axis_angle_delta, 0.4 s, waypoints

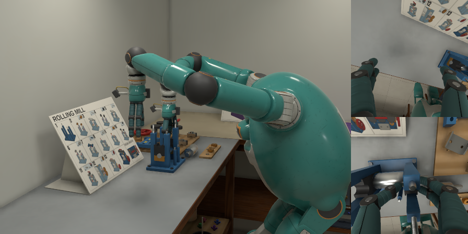R 461 -93 907, 1 -4 -100, -26 -96 4, 32, tips 0 -24 145, 12 25 146, -12 25 146. L 536 230 1029, 0 0 -100, 0 -100 0, 126, tips 0 75 145, 12 -74 147, -12 -74 147. Base. Camera 313 1592 1369, 7 -97 -22, -100 -7 -1

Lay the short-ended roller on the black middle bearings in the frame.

right position: -0.1 -0.3 7.5; rotation: 0.00 0.03 1.00 5.4; gripper: 5.0; thumb: 0.0 -1.1 0.1; index: 0.0 0.9 0.0; middle: 0.0 0.9 0.0
left position: 0.0 0.0 0.0
base: 0.0 0.0 0.0
